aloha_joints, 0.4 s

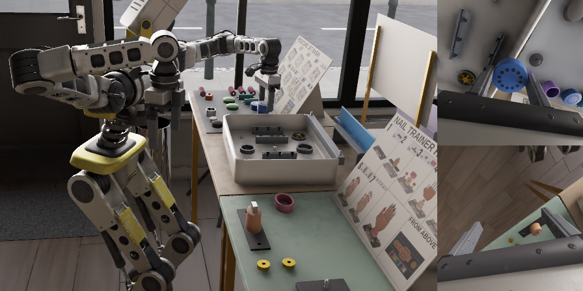R joints 11 116 14 117 -55 99 -150, 295 -360 265, 0 0 -100, 0 100 0, 110. L joints 87 76 -77 117 95 -100 82, 365 335 121, -1 0 -100, -65 76 0, 58. Torso joints 345. Base. Camera 765 -1352 740, -29 86 -42, 94 34 4
[1.526, 1.330, -1.343, 2.045, 1.651, -1.744, 1.433, 0.52, 0.197, 2.029, 0.239, 2.037, -0.962, 1.734, -2.615, 1.00, 0.345, 0.000, 0.000, 0.000]

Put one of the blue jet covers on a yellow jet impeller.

[1.574, 0.978, -1.417, 1.804, 1.605, -1.726, 1.762, 0.43, 0.199, 2.027, 0.236, 2.037, -0.962, 1.733, -2.615, 1.00, 0.346, 0.000, 0.000, 0.000]
